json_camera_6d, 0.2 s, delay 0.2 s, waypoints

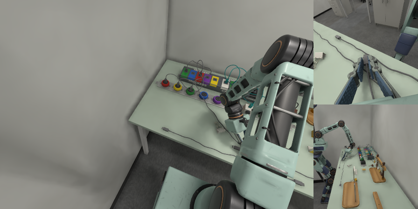R 444 232 686, 34 94 5, -91 35 -24, 15. Base. Camera 726, 0 -58 -82
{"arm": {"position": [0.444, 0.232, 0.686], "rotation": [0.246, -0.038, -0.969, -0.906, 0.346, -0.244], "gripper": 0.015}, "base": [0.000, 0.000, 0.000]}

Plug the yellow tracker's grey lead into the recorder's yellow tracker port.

{"arm": {"position": [0.444, 0.170, 0.628], "rotation": [0.242, 0.132, -0.961, -0.939, 0.283, -0.197], "gripper": 0.000}, "base": [0.000, 0.000, 0.000]}
